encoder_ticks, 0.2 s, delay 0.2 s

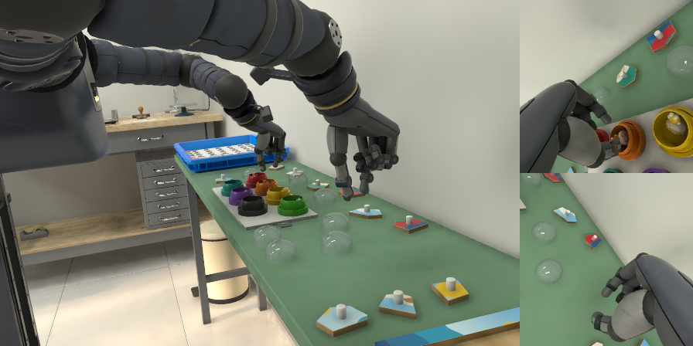R joints 107 82 -115 122 75 -47 20, 471 -310 137, 0 0 -100, 91 42 0, 12, tips 15 28 124, 15 66 125, 7 44 74, -10 41 66, -21 39 60. L joints 84 32 -101 117 43 -104 101, 491 150 87, -3 25 -97, -94 -34 -6, 11, tips 15 -28 124, 15 -66 125, 6 -43 74, -10 -41 65, -21 -40 59. Torso joints 665. Base. Camera 179 -829 301, 27 94 -22, 95 -30 -8
3269,2979,740,3438,2907,1515,2281,12,15,28,124,15,66,125,7,44,74,-10,41,66,-21,39,60,3000,2411,904,3385,2541,863,3199,11,15,-28,124,15,-66,125,6,-43,74,-10,-41,65,-21,-40,59,665,0,0,2048

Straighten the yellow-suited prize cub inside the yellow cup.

3269,2979,740,3439,2907,1515,2281,13,15,28,125,15,66,125,7,44,74,-10,41,67,-21,39,60,3001,2422,915,3417,2516,879,3215,11,16,-28,124,15,-66,125,6,-43,73,-10,-40,66,-21,-39,59,665,0,0,2048
